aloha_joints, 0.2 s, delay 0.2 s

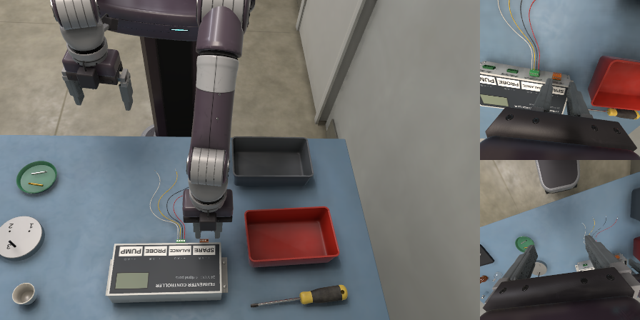R joints -22 11 30 95 0 44 22, 411 -50 234, 0 0 -100, 0 100 0, 94. L joints 1 68 1 60 -1 46 7, 623 198 92, 9 2 -100, -11 99 1, 30. Torso joints 804. Camera 962 228 868, -56 3 -83, -7 99 8
[0.009, 1.192, 0.020, 1.041, -0.025, 0.796, 0.123, 0.32, -0.378, 0.200, 0.518, 1.657, -0.002, 0.766, 0.379, 1.00, 0.804]

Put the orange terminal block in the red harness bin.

[-0.004, 1.218, 0.040, 1.041, -0.029, 0.750, 0.139, 0.32, -0.377, 0.201, 0.518, 1.657, -0.001, 0.766, 0.379, 1.00, 0.804]
